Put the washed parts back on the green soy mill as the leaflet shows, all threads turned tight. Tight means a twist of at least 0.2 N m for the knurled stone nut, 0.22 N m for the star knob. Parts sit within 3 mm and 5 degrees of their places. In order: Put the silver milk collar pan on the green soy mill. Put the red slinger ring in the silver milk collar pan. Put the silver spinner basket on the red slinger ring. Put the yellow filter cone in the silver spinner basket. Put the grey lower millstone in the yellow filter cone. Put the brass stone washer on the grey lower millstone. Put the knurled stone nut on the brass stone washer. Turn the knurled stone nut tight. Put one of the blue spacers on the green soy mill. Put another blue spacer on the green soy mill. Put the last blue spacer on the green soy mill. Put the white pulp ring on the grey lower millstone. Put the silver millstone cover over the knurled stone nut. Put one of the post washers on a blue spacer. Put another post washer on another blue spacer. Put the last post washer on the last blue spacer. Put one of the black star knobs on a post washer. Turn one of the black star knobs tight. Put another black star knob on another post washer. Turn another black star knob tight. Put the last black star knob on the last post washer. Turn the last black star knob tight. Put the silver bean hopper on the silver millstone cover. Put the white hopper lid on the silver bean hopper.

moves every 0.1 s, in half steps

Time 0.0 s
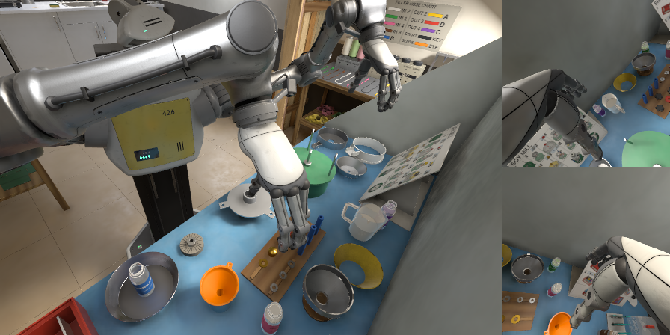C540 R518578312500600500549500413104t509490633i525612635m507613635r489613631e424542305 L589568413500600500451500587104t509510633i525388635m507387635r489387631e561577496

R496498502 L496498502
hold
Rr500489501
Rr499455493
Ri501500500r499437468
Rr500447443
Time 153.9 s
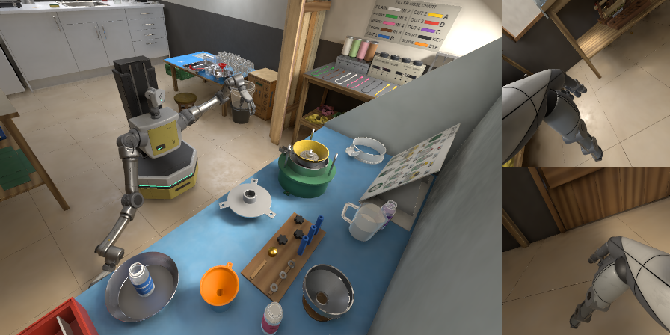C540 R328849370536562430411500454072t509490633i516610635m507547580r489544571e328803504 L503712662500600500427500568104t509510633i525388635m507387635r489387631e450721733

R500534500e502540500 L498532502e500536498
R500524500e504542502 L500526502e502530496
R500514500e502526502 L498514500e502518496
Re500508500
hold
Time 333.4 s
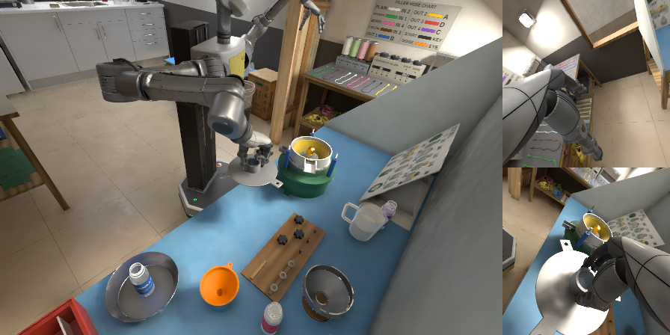C540 R511617393500600500582500557039t514522634i526578635m507578635r489546560e414568412 L594568657500600500404500530104t509510633i525388635m507387635r489387631e516577698

R517396514502502502500t502532490e519492490
R537408528t502532490
R558428544t502532490
R570450556t502532490
R578472561500502500500t502532490
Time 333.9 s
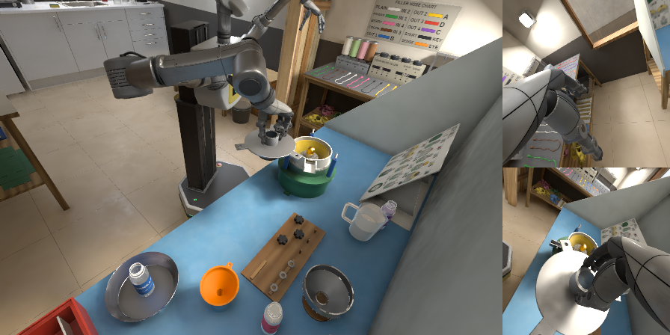C540 R526598403499600500583501556039t514522634i526578635m507578635r489546560e423563408 L594568657500600500404500530104t509510633i525388635m507387635r489387631e516577698

R582486563t502532490
R582494563502502500500t502532490
R582498563t502532490
R582500563t502532490
R582498563t502532490
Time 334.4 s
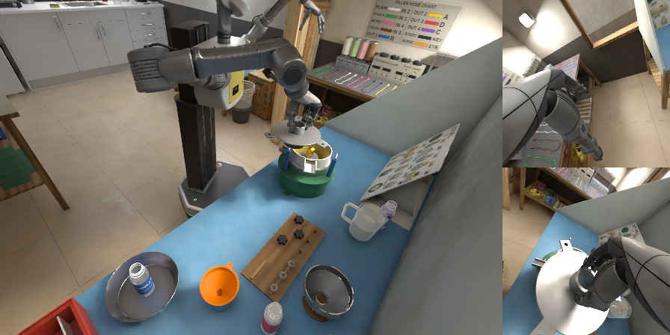C540 R549598419497600501583502555039t514522634i526578635m507578635r489546560e442556403 L594568657500600500404500530104t509510633i525388635m507387635r489387631e516577698

R584498563500502498500t502532490
R580502561t502532490e583470499
R572508556t502532490e578474502
R552520542t502532490
R524544521500502500500t501532490
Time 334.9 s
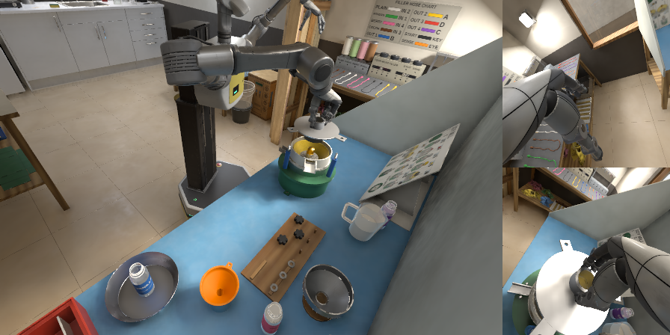C540 R568602433497600501584502554039t514522634i526578635m507578635r489546560e462550402 L594568657500600500404500530104t509510633i525388635m507387635r489387631e516578698

R506554505t501532490
R498554498500500498500t501532490
R496540498t501532490
R496524498t501532490
R498510500t501532490
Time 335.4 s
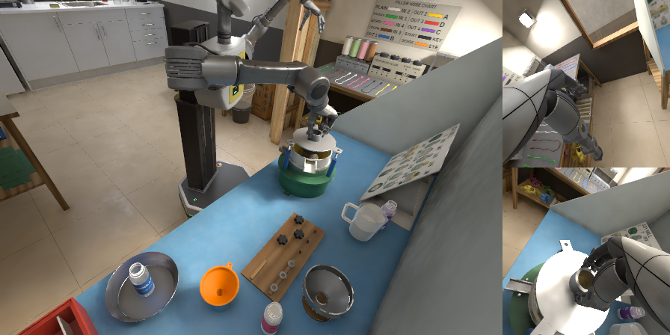C540 R568614433497600501584502554039t514522634i526578635m507578635r489546560e464552401 L594568657500600500404500530104t509510633i525388635m507387635r489387631e516578698

Rt501532490
Rt501532490
Rt501532490i497482496
Rt501532490
Rt501532490
R496496500t501532490
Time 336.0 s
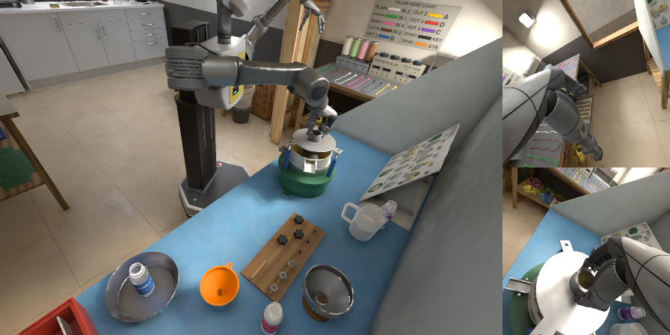C540 R568614433497600501584502554039t514522634i525578636m506578635r489546560e464553401 L594568657500600500404500530104t509510633i525388635m507387635r489387631e516578698

R496494498t501532490
Rt501532490
Rt501532490
Rt501532490
Rt501532490
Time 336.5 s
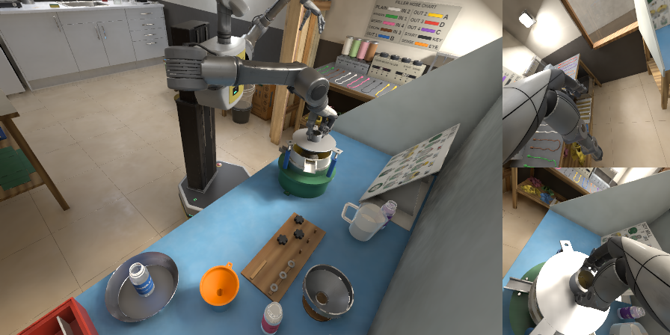C540 R568614433497600501584502554039t514522634i525578636m506578635r489546560e464553401 L594568657500600500404500530104t509510633i525388635m507387635r489387631e516578698

Rt501532490m500485496
R496498502t501532490
R496500504500498500500t501532490
R496502504t501532490m500485495
R498504502t500532490
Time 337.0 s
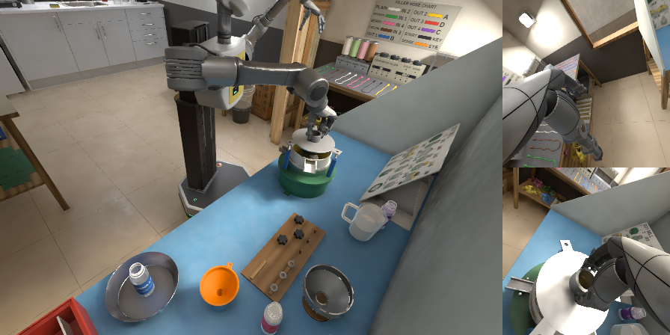C540 R568615434497600501584502555039t514522634i525578636m507578636r489546560e464553401 L594568657500600500404500530104t509510633i525388635m507387635r489387631e516578698

R498504500t500532490
R498502500t500532490
R496502500t500532490
R496502502t500532490
R498502502t500532490
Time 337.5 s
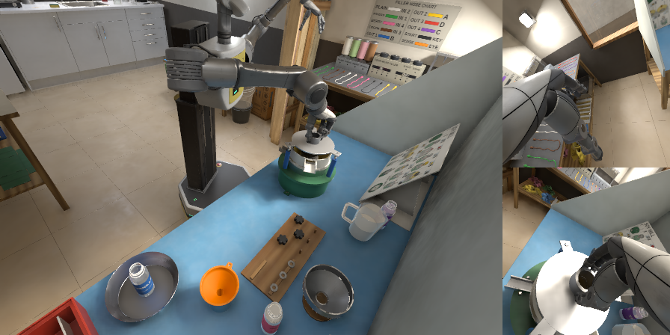C540 R568617434497600501584502555039t514522634i525578636m507578636r489546560e464553401 L594568657500600500404500530104t509510633i525388635m507387635r489387631e516578698

R498502502t500532490
Rt500532490
Rt500532490
Rt500532490
Rt500532490
R498498500t500532490
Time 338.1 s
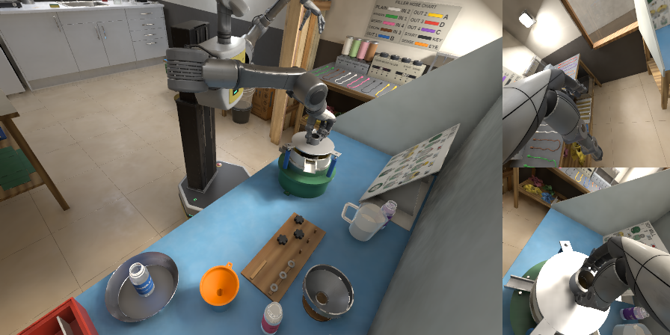C540 R568618434497600501584502555039t514522634i525578636m507578636r489546560e464553401 L594568657500600500404500530104t509510633i525388635m507387635r489387631e516578698

R498504500t500532490
R496510500t500532490
R496512500t500532490
R498514500t500532490
R498510502t500532490
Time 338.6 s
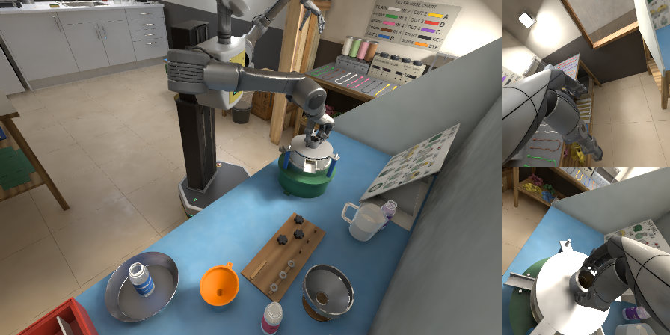C540 R568622434497600501584502555039t514522634i525578636m507578635r489546560e465554400 L594568657500600500404500530104t509510633i525388635m507387635r489387631e516578698

R498506502t499524494i499487497m500489497
Rt500509498i500496499m500496499
Rt500499500i500501500m500501500
hold
Ri499501500m500501500
Rt500501500i500501500m500501500
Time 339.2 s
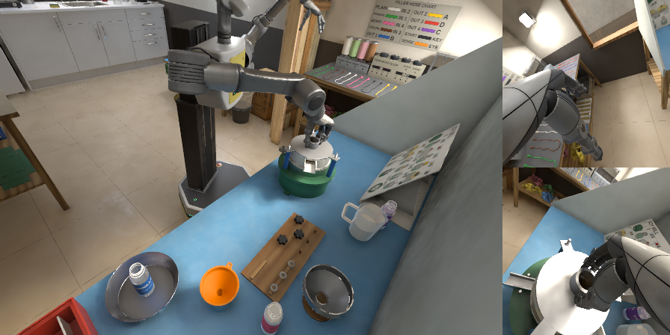C540 R568622434497600501584502555044t513520634i525580636m506580636r489546560e465554400 L594568657500600500404500530104t509510633i525388635m507387635r489387631e516578698

Rt500498500i500503500m500503500
Rt499495500i500506500m500507500r500499503
Rt499492500i500508500m500509500r500498506
Rt499495500i500505500m500505500r500497507
Rt500499500r500498507
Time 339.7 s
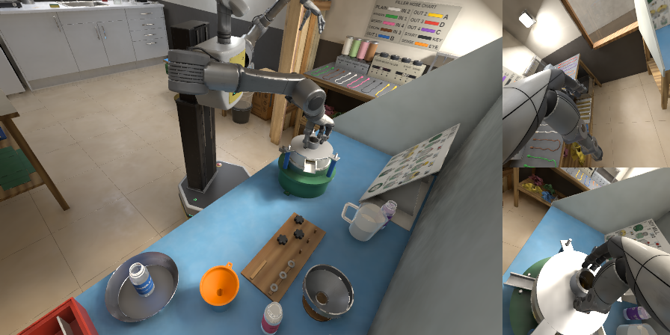C540 R568622434497600501584502555059t512513634i526588636m507588636r489543567e465554400 L594568657500600500404500530104t509510633i525388635m507387635r489387631e516578698

hold
R498496500r500500503
R498488500
R496476500
R496462500e497484506
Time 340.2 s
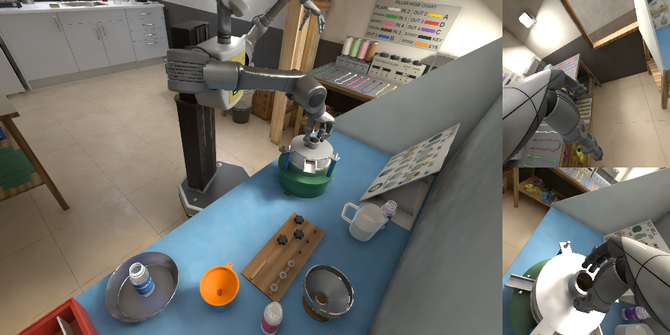C540 R568619434497600501584502555058t513514634i526588636m507588636r489543571e465554400 L594568657500600500404500530104t509510633i525388635m507387635r489387631e516578698

R498454500r500500501e497484506
R498456500
R498464498
R498480498
R498492500
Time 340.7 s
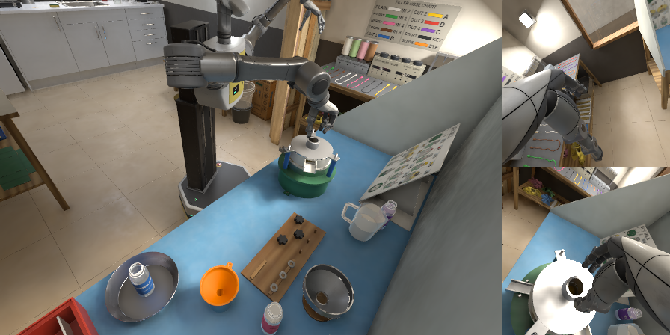C540 R568610434497600501584502555058t513514634i526588636m507588636r489543572e464551401 L594568657500600500404500530104t509510633i525388635m507387635r489387631e516578698

hold
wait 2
Rt500497501i499504501m500495498
Rt498490501i496512501m499480488
Rt497482500i494519500m499466469
Rt497481498i494518498m500467455
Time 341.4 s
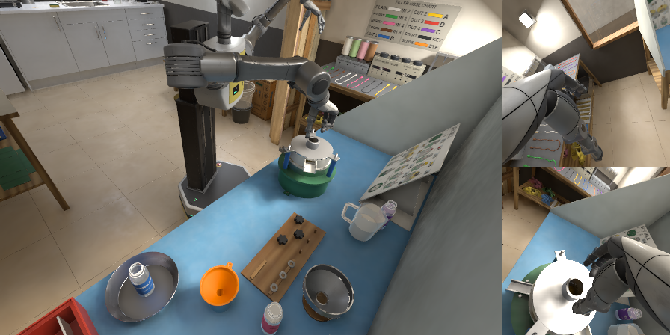C540 R568610434497600501584502555063t511504635i522601637m505565621r489543572e464551401 L594568657500600500404500530104t509510633i525388635m507387635r489387631e516578698

Rt498486498i494512497m501483462
Rm501494478
Ri498503499m501499491
hold
hold
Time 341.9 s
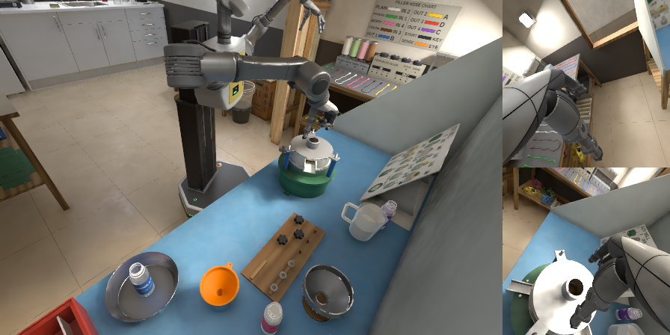C540 R568610434497600501584502555074t509490633i516612634m507547581r489543572e464551401 L594568657500600500404500530104t509510633i525388635m507387635r489387631e516578698

B500494500
B501483500
B502470500
B503459500
B503450500
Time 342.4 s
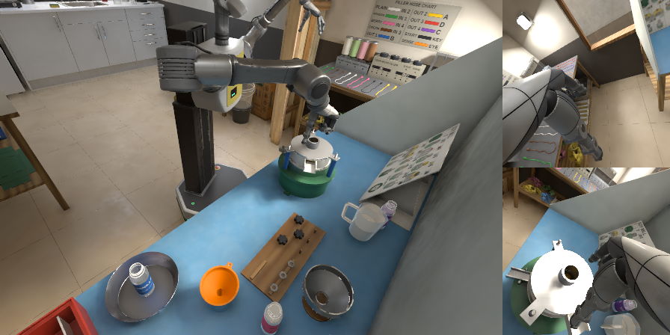C540 R565610423497600501584502555074t509490633i516612634m507547581r489543572e461552390 L592568646500600500404500530104t509510633i525388635m507387635r489387631e513577686

B503443500
B503438500
B504436500
B504436500
B504440500
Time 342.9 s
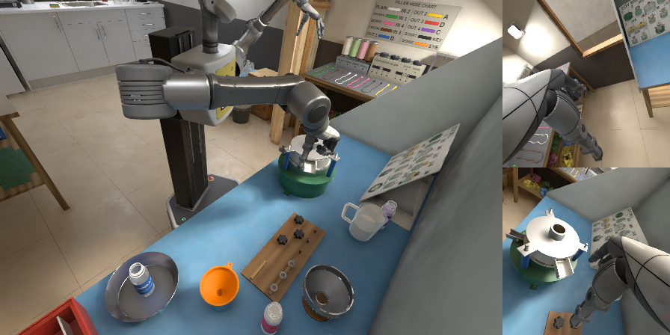C540 R557610390497600501584502555074t509490633i516612634m507547581r489543572e453551357 L583568613500600500404500530104t509510633i525388635m507387635r489387631e505578654

B503445500
B503452500
B502461500
B502473500
B501485500
